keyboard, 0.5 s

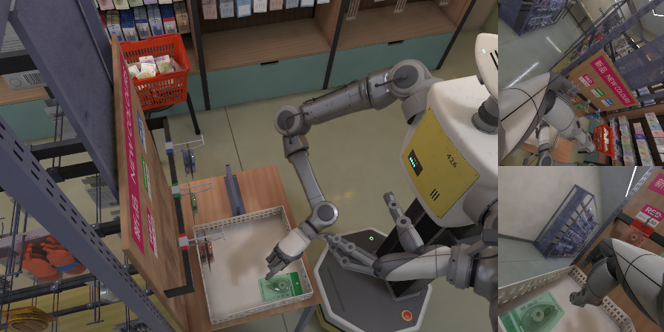R 79 1125 382, -45 83 -34, -62 -56 -55, 37, tips 12 14 134, 16 88 135, 7 47 80, -11 44 71. L 191 580 290, -44 18 88, 79 -38 48, 104, tips 9 10 133, 25 -112 135, 6 -113 135, -11 -113 131. Camera 1252, 0 82 57, 100 0 0

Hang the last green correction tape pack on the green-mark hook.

R> d24 f35 i15 q14 j4
